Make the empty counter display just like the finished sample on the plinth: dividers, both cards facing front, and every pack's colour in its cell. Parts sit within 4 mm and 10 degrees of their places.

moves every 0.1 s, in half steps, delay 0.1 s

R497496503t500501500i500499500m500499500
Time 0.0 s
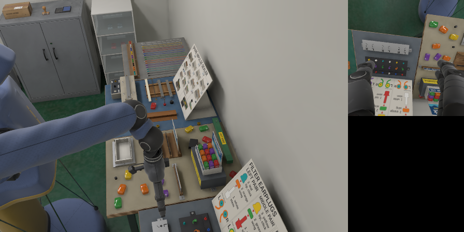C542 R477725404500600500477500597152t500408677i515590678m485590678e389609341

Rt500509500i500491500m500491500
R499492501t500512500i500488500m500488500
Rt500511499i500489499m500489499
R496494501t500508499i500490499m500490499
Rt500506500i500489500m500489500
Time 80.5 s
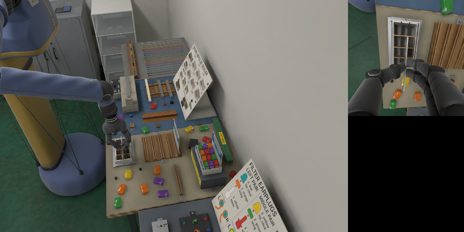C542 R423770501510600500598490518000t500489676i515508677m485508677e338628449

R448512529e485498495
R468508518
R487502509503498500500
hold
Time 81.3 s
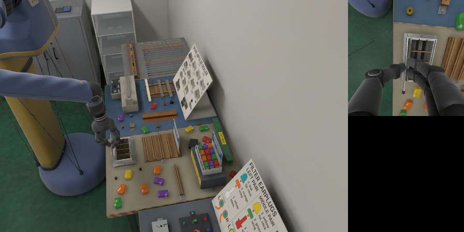C542 R411773507509600501598491518000t500489676i515508677m485508677e333628448

R501506501493500493500
R503508500493502490500
R501508504495502488500
R497508506498500491500
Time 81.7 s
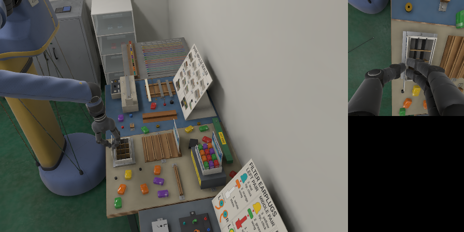C542 R412775507514599498598487518000t500489676i515508677m485508677e333629448

R497506506500500494500
R501504504504500496500
R503504500508498500500
R503504497508498500500
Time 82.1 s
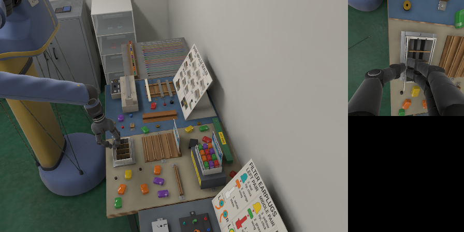C542 R412776508518598498597483518000t500489676i515508677m485508677e331629448

R504504499506500500500
R504506502503500500500
R503506503
R500506503500500503500
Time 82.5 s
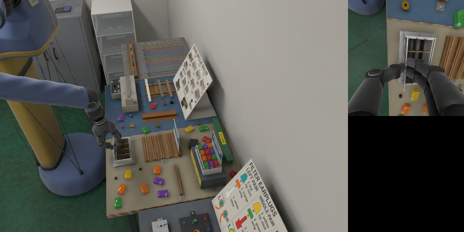C542 R413779508517598503597483518000t500489676i515508677m485508677e331630448

R500506503498500507500
R503506503498500510500
R503506503498500515500
R501502501497500514500
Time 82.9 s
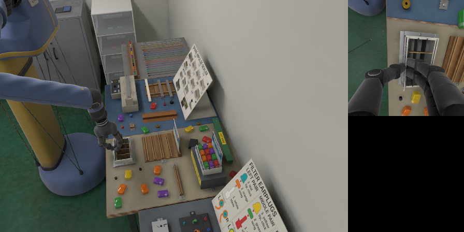C542 R414781508513599502598487518000t500489676i515508677m485508677e335631449

R500498503
hold
hold
Rt500518491i500486494m500485494
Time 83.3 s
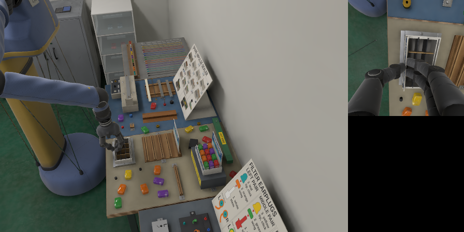C542 R414781508507600501598493518000t500489676i515508677m485508677e340632450

Rt500506497i500495498m500495498
Rt500499500i500501500m500501500
Rt500498500i500502500m500502500
Rt500497500i500503500m500503500
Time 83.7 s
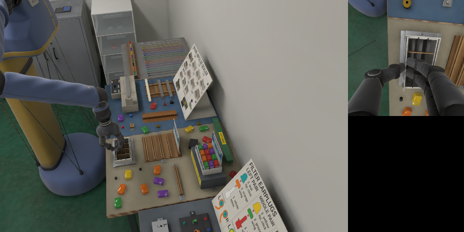C542 R414781508507600501598493518000t500488676i515509678m485509678e340632451

Rt500497500i500504500m500504500
Rt500489500i500512500m500512500
Rt500492500
Rt500494500
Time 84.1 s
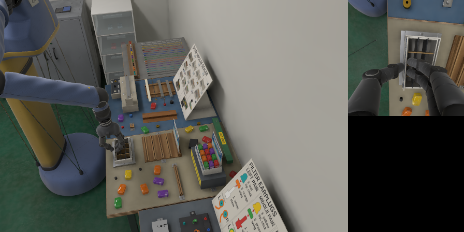C542 R414781508506600501598493518009t500482676i515514678m485514678e340632451

hold
hold
hold
R499494501
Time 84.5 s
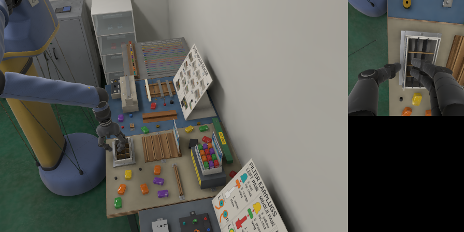C542 R414781508506600501598493518023t500477676i515522678m485522678e340632451

R499492501
R501488504
R510478505
R521464508
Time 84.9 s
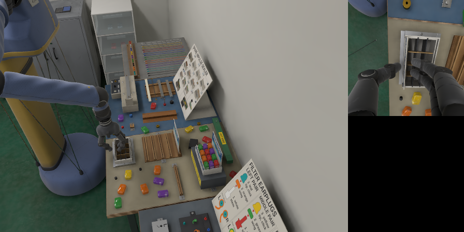C542 R414780508507600501598493518023t500477676i515522678m485522678e340632450

R542452513e525486507
R564444517501500501500
R583442519
R592446521
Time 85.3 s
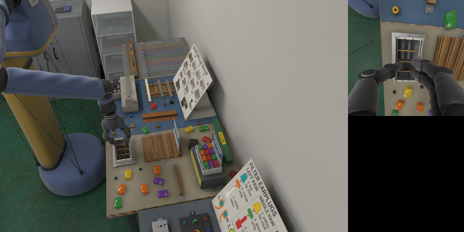C542 R424771510507600502598493518023t500477676i515522678m485522678e345629452

R599452523e572496532
R605458523e580492538
R607462522e582494542
R608466520e579498545
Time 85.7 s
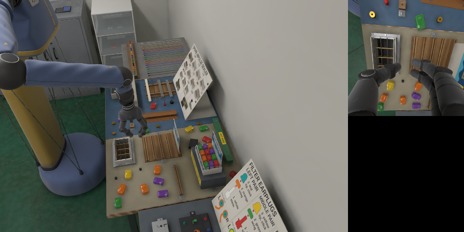C542 R443762514506600502598494518023t500477676i515522678m485522678e360627458

R608472520e581500550
R609476522e584500556
R607482522e582502560
R602490520497502497500
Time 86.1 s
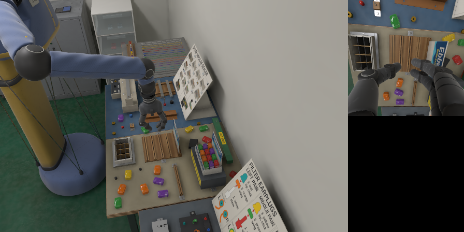C542 R467756518505600502598494518023t500477676i515522678m485522678e378626469

R587496518
R567500514
R541500509
R518500505
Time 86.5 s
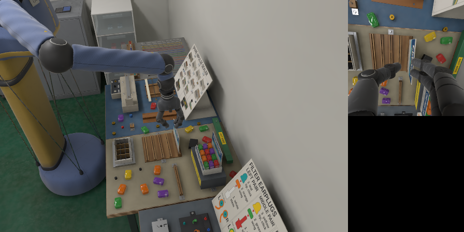C542 R490755522505600502598494517023t500477676i515522678m485522678e392628481

R504498502
hold
hold
hold
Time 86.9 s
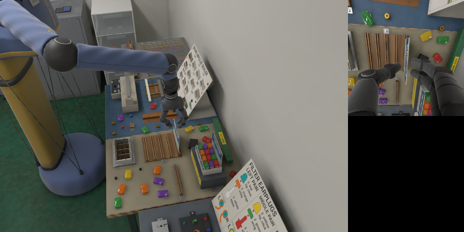C542 R493756522506600501598494517023t500477676i515522678m485522678e394629483

R500508503
R500522503499498501500
R500536503e520518522
R503542503
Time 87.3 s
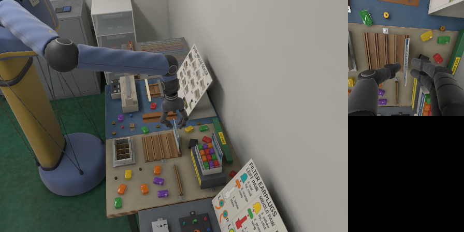C542 R493758522506600501598494518023t500477676i515522678m485522678e395630484

R503540500
R501536501
R499524501
R498512504
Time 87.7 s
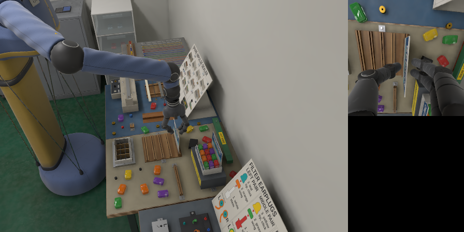C542 R495768522505600501598495518023t500477676i515522678m485522678e398634488

hold
hold
R497498500
hold
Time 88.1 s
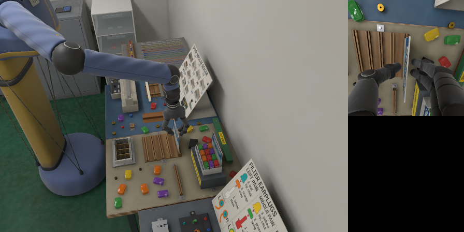C542 R495770523505600501598494518023t500477676i515522678m485522678e398636488

hold
hold
Rt500504500i500496500m500495500
hold
Ri500496500m500495500
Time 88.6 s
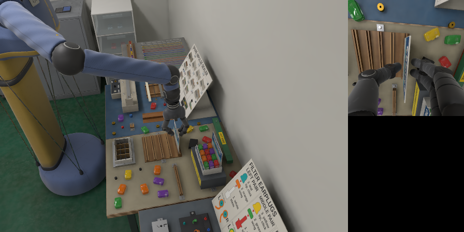C542 R495770522506600501598494518019t500478676i515521678m485520678e398636488

Rt500504500i500495500m500495500
Rm500495500
Rt500504500i500495500m500495500
Rt500504500i500495500m500495500
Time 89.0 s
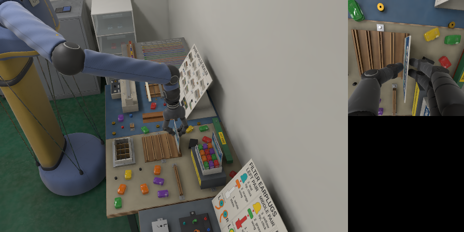C542 R495770522506600501598494518010t500483676i515516678m485514678e398636488

Rt500504501i500495500m500495500
Rt500504501i500495500m500495500
Rt500504500i500495500m500496500
R497494503t500504498i500497499m500497498
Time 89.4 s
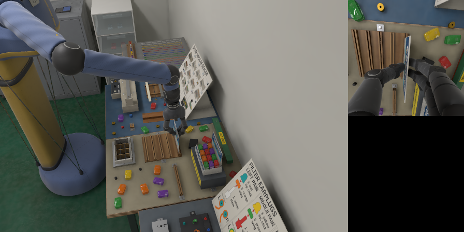C542 R495770522506600501598494518000t500487677i515510678m485510679e398636488

R497492503t500514493i500491495m500489495
R497486503t500523488i500484492m500482491
R497478503t500525486i500482491m500480490
R487470501i500482491
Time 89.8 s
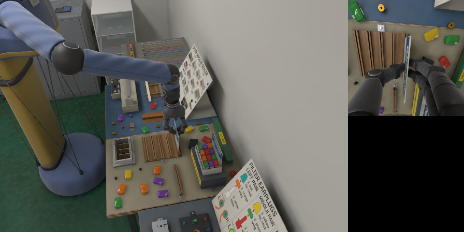C542 R494769522506600501598494518000t500489676i515509677m485508678e397635488

R472462499m500480490
R449460492499500501500
R424462488e455476454
R403472486499500501500e436480442
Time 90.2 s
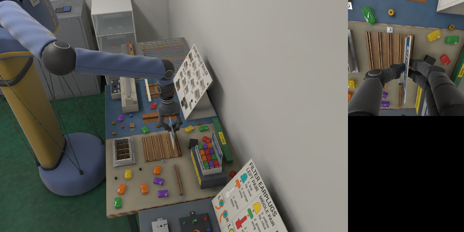C542 R486761521506600500598494518000t500490676i515509677m485508677e392631481

R389480482e424490437
R385488481500500500500e421492440
R383492482e419492444
R383498482e417496448
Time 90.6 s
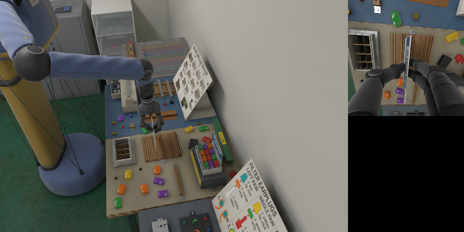C542 R466758517507600499598494518000t500490676i515509677m485508677e375627467

R385502481501500501500e414496451
R396504484
R413506488503500500500
R438504492
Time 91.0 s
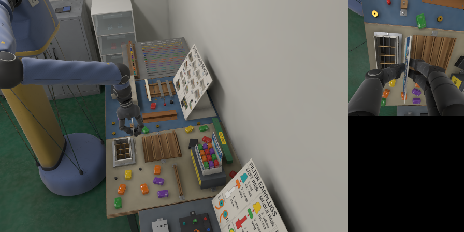C542 R441759513507600499598493518000t500490676i515509677m485508677e356626456

R463502496
R483500499
R493498501
hold
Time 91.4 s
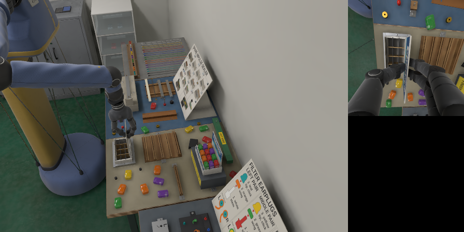C542 R432760511507600500598493518000t500490676i515509677m485508677e348626453

hold
R483500499502500485500
R469504496504498469500
R462508494504498463500
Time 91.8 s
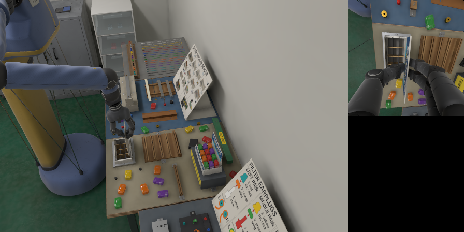C542 R430760511514599501597486518000t500490676i515509677m485508677e344626451

R468510497502500463500
R472514502502502463500
R476514503502502466500
R484510501501502477500
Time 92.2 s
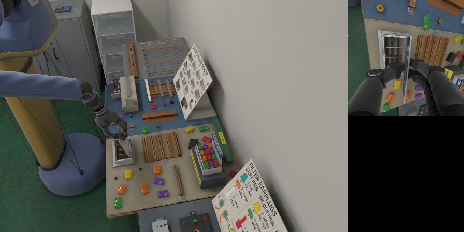C542 R425763510539592502590461518000t500490676i515509677m485508677e324626446

R493506501
R500502503
R500500503
R500500503
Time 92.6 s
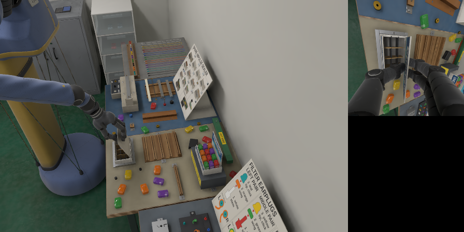C542 R424765510545589502588455517000t500490676i515508677m485508678e318626445

R501500504
R505498506501498504500
R511496506502498511500
R521496505500498521500
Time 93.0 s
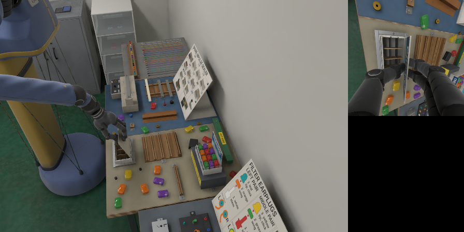C542 R425765511544590503588456517000t500490676i515508677m485508677e319626445

R527494503499496531500e583502519
R528494501497498535500
R525494501497500535500
R520496504496500531500
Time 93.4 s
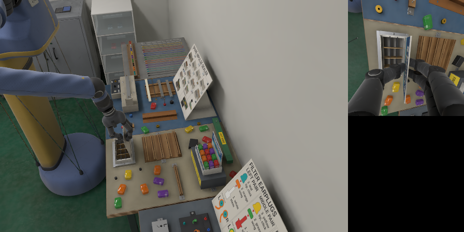C542 R430765511523597504595477519000t500490676i515508677m485508677e334627448

R515496505495500524500
R508496503497500514500
hold
hold
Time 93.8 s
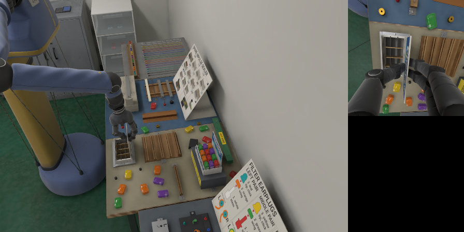C542 R433765511509600502598491519000t500490676i515508677m485508677e348628453

hold
R500502503499502501500
R500510503
R498518504
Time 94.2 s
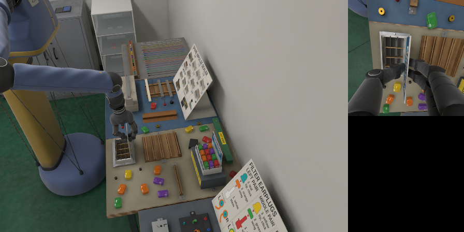C542 R433766511508600502598491519000t500490676i515508677m485508677e349628453

R497520503499500499500
R497518503
R497512503
R499504501
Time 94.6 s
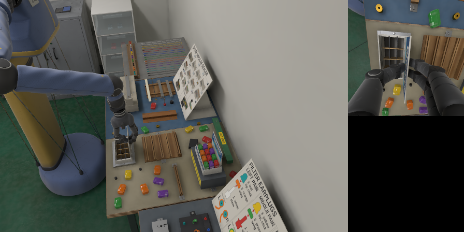C542 R433771511509600501598491519000t500490676i515508677m485508677e350630454

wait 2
Rt500518491i500486494m500484493
Rt500506497i500495498m500494498
R499496501t500499500i500501500m500501500
Rt500498500i500502500m500502500
Rt500497500i500503500m500503500
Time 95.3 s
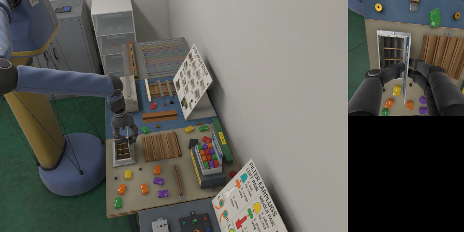C542 R433771511509600501598491519000t500488676i515509677m485509678e351630454

Rt500497500i500504500m500504500
Rt500487500i500513500m500514500
R497496503t500485500i500516500m500517500
hold
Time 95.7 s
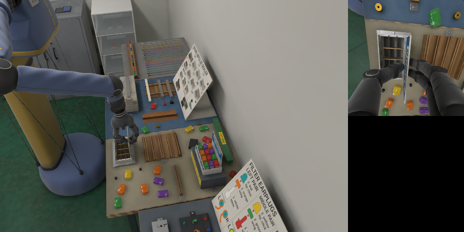C542 R433771511509600501598491519006t500485676i515513677m485513678e351630454

hold
Rt500498501i500503501
hold
hold
hold
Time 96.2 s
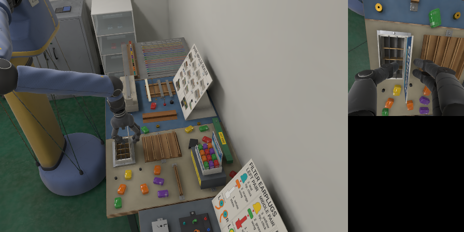C542 R433771511509600501598491519036t500470677i515528678m485528678e350630454

hold
R499492501
R499488501
R497480503
R498470504
R500458508e497484497
